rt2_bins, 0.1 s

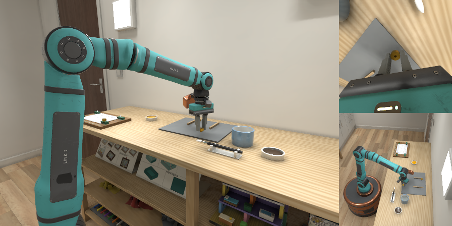R 688 0 891, 0 -1 -100, -98 21 0, 25. Base. Camera 36 -621 1180, 58 78 -23, 80 -60 -2

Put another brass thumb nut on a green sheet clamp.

0 123 145 129 129 128 143 255 128 128 128
